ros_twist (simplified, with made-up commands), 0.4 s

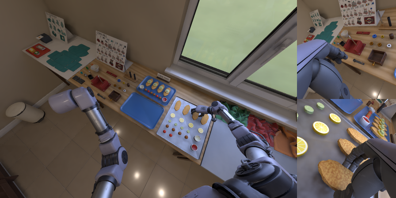R 323 -569 26, 0 0 -100, 81 59 0, 48, tips 15 14 124, 23 77 125, 5 77 125, -11 40 61, -27 38 55. L 608 166 390, 0 0 -100, -100 0 0, 96, tips 15 12 123, 26 -105 124, 5 -106 125, -16 -106 122, -40 -102 103. Base. Camera 219 -28 913, 44 -20 -88, -42 -91 0

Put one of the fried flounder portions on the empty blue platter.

right_twist: {linear: {x: 0.072, y: 0.105, z: 0.097}, angular: {x: 0.00, y: 0.00, z: 0.00}}
right_gripper: {position: 0.033}
right_thumb: {thumb_x: 0.000, thumb_y: 0.000, thumb_z: 0.000}
right_index: {index_x: 0.000, index_y: 0.000, index_z: 0.000}
right_middle: {middle_x: 0.000, middle_y: 0.000, middle_z: 0.000}
right_ring: {ring_x: 0.000, ring_y: 0.003, ring_z: -0.004}
right_little: {little_x: 0.000, little_y: 0.000, little_z: 0.000}
left_twist: {linear: {x: 0.000, y: 0.000, z: 0.000}, angular: {x: 0.00, y: 0.00, z: 0.00}}
left_gripper: {position: 0.096}
left_thumb: {thumb_x: 0.000, thumb_y: 0.000, thumb_z: 0.000}
left_index: {index_x: 0.000, index_y: 0.000, index_z: 0.000}
left_middle: {middle_x: 0.000, middle_y: 0.000, middle_z: 0.000}
left_ring: {ring_x: 0.000, ring_y: 0.000, ring_z: 0.000}
left_little: {little_x: 0.000, little_y: 0.000, little_z: 0.000}
cmd_vel: {linear: {x: 0.000, y: 0.000}, angular: {z: 0.000}}
